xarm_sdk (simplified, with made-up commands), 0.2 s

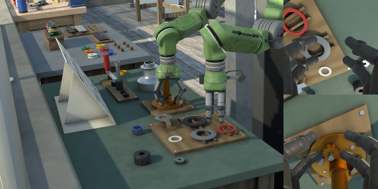R 490 -76 49, 0 0 -100, 75 -66 0, 41, tips 18 -28 146, 18 29 147, -18 23 144, -18 -23 144. L 581 252 110, 0 0 -100, 77 64 0, 42, tips 18 29 147, 18 -29 147, -18 -29 147, -18 29 147. Base. Camera 1563 1200 686, -56 -76 -34, -79 61 -7
right.set_servo_cartesian([489.6, -76.0, 49.2, 180.0, 0.1, 48.7])
right.set_gripper_position(277)
right.move_thumb(18.4, -28.4, 146.4)
right.move_index(18.4, 28.6, 146.7)
right.move_middle(-18.4, 23.1, 143.9)
right.move_ring(-18.4, -23.0, 144.0)
left.set_servo_cartesian([581.2, 252.2, 110.5, -179.8, 0.0, 129.7])
left.set_gripper_position(286)
left.move_thumb(18.4, 29.3, 146.6)
left.move_index(18.4, -29.1, 146.5)
left.move_middle(-18.4, -29.1, 146.5)
left.move_ring(-18.4, 29.4, 146.5)
base.move(0.0, 0.0, 0.0)

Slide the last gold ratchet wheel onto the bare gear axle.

right.set_servo_cartesian([489.5, -76.0, 49.4, 180.0, 0.1, 48.7])
right.set_gripper_position(278)
right.move_thumb(18.4, -28.5, 146.3)
right.move_index(18.4, 28.8, 146.6)
right.move_middle(-18.4, 28.6, 146.9)
right.move_ring(-18.4, -28.5, 147.0)
left.set_servo_cartesian([581.3, 252.1, 110.4, -179.9, 0.1, 129.7])
left.set_gripper_position(287)
left.move_thumb(18.4, 29.2, 146.8)
left.move_index(18.4, -29.5, 146.6)
left.move_middle(-18.4, -29.5, 146.6)
left.move_ring(-18.4, 29.7, 146.6)
base.move(-0.1, 0.0, 0.0)
